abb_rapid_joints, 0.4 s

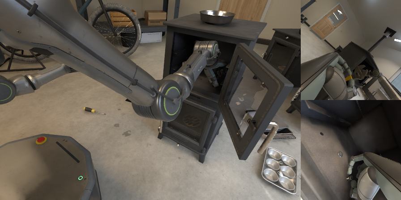R joints 34 22 69 8 -58 -16, 813 -439 514, 15 -38 -91, 97 22 6, 1, tips 8 41 128, 33 68 130, 7 52 82, -12 49 74, -26 49 66. L joints 6 -6 91 87 -51 -5, 581 -13 598, 0 -100 0, -98 0 -18, 4, tips 21 -38 129, 22 -67 130, 8 -53 74, -12 -52 66, -26 -50 60. Torso joints 461. Camera 56 -580 921, 66 46 -59, 59 -81 3
T_ROB_R: MoveAbsJ [33.8,21.8,69.1,8.0,-58.0,-15.7], vmax, fine, tool0;
T_ROB_R: g_MoveTo 0.9;
T_ROB_R: Set_thumb [8.0,41.2,128.4];
T_ROB_R: Set_index [33.2,67.6,129.8];
T_ROB_R: Set_middle [7.4,52.3,82.5];
T_ROB_R: Set_ring [-11.8,49.0,73.6];
T_ROB_R: Set_little [-25.9,48.5,66.3];
T_ROB_L: MoveAbsJ [5.7,-6.5,90.7,86.7,-51.5,-5.5], vmax, fine, tool0;
T_ROB_L: g_MoveTo 4.2;
T_ROB_L: Set_thumb [20.5,-38.3,128.6];
T_ROB_L: Set_index [21.7,-67.3,130.5];
T_ROB_L: Set_middle [7.7,-53.3,74.4];
T_ROB_L: Set_ring [-11.8,-51.7,66.4];
T_ROB_L: Set_little [-26.2,-49.6,60.3];
Set_torso [461.4];

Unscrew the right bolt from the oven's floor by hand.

T_ROB_R: g_MoveTo 9.5;
T_ROB_R: Set_thumb [22.1,35.9,128.3];
T_ROB_R: Set_index [21.2,73.3,130.3];
T_ROB_R: Set_middle [7.4,52.3,81.7];
T_ROB_R: Set_ring [-11.9,49.0,73.6];
T_ROB_R: Set_little [-25.6,48.6,66.4];
T_ROB_L: MoveAbsJ [5.6,-6.5,90.8,86.6,-51.5,-5.4], vmax, fine, tool0;
T_ROB_L: g_MoveTo 0.0;
T_ROB_L: Set_thumb [23.2,-62.3,115.7];
T_ROB_L: Set_index [27.8,-43.6,112.6];
T_ROB_L: Set_middle [7.7,-52.5,75.2];
T_ROB_L: Set_ring [-11.9,-51.9,66.0];
T_ROB_L: Set_little [-25.3,-48.8,61.1];
